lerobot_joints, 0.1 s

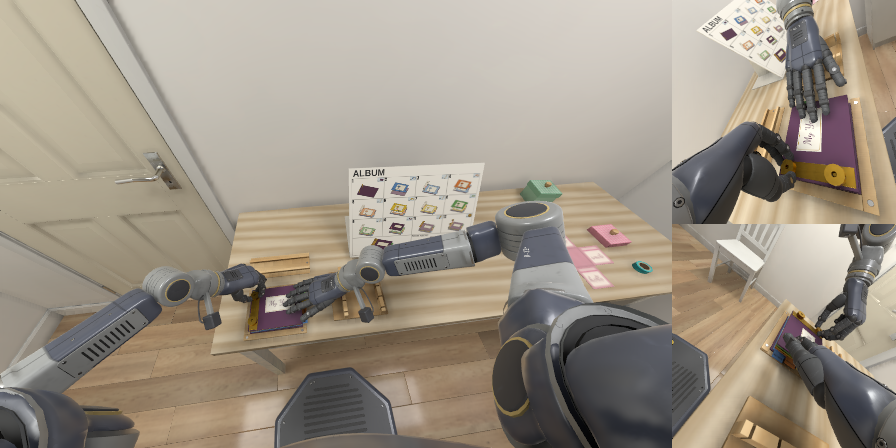R joints 35 71 -125 98 84 -23 -30, 341 -1 14, 1 5 -100, 0 100 5, 30, tips 56 104 75, 27 143 97, 4 153 102, -18 145 97, -40 123 85. L joints 81 63 -114 107 73 -43 -27, 387 192 50, 0 0 -100, -57 82 0, 14, tips 15 -32 124, 24 -60 126, 6 -61 125, -10 -40 63, -21 -39 57. Torso joints 620. Base. Camera 107 -9 676, 63 -8 -77, -13 -99 0
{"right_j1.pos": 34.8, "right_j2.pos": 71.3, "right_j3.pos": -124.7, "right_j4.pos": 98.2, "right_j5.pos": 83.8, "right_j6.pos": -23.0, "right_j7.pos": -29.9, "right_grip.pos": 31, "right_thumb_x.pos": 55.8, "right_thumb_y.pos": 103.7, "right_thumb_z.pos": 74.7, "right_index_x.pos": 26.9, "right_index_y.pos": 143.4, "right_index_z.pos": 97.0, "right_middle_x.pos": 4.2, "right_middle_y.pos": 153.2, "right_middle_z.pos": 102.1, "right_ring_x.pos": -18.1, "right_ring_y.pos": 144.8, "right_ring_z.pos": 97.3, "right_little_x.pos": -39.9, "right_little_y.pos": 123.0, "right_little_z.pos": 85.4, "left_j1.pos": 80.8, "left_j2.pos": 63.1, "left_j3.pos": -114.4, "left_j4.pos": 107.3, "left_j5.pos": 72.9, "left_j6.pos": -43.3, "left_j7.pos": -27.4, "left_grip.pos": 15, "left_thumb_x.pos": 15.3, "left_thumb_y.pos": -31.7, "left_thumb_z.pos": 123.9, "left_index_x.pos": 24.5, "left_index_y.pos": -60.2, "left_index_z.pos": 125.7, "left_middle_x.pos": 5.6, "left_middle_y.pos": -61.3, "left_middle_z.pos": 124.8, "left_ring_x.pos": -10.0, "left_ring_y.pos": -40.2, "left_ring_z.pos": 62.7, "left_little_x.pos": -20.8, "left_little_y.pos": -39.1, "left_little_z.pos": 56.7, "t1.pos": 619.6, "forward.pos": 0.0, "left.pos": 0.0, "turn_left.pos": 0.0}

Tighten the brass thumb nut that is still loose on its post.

{"right_j1.pos": 32.7, "right_j2.pos": 72.0, "right_j3.pos": -124.8, "right_j4.pos": 97.2, "right_j5.pos": 82.0, "right_j6.pos": -25.1, "right_j7.pos": -26.4, "right_grip.pos": 15, "right_thumb_x.pos": 55.8, "right_thumb_y.pos": 103.8, "right_thumb_z.pos": 74.7, "right_index_x.pos": 26.9, "right_index_y.pos": 143.3, "right_index_z.pos": 96.7, "right_middle_x.pos": 3.9, "right_middle_y.pos": 137.4, "right_middle_z.pos": 117.0, "right_ring_x.pos": -18.2, "right_ring_y.pos": 144.7, "right_ring_z.pos": 97.4, "right_little_x.pos": -40.0, "right_little_y.pos": 122.7, "right_little_z.pos": 85.6, "left_j1.pos": 77.8, "left_j2.pos": 64.7, "left_j3.pos": -112.5, "left_j4.pos": 103.8, "left_j5.pos": 83.5, "left_j6.pos": -45.9, "left_j7.pos": -41.4, "left_grip.pos": 0, "left_thumb_x.pos": 17.3, "left_thumb_y.pos": -53.1, "left_thumb_z.pos": 116.2, "left_index_x.pos": 22.2, "left_index_y.pos": -48.1, "left_index_z.pos": 121.8, "left_middle_x.pos": 5.4, "left_middle_y.pos": -52.2, "left_middle_z.pos": 121.2, "left_ring_x.pos": -10.0, "left_ring_y.pos": -40.3, "left_ring_z.pos": 60.3, "left_little_x.pos": -20.8, "left_little_y.pos": -39.1, "left_little_z.pos": 54.7, "t1.pos": 619.2, "forward.pos": 0.0, "left.pos": 0.1, "turn_left.pos": 0.0}
